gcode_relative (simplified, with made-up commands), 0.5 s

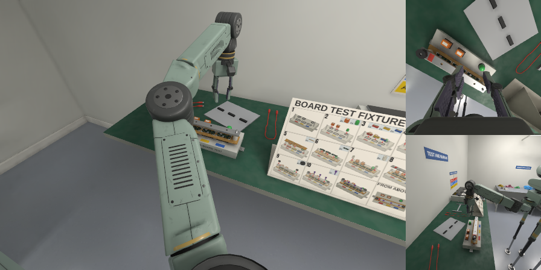R 831 199 215, 1 0 -100, 56 -83 0, 41. Base. Head 23 41. Camera 233 33 535, 69 29 -66, 39 -92 0

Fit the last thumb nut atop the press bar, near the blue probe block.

M100 (base) 61.3 -86.4 -14.6
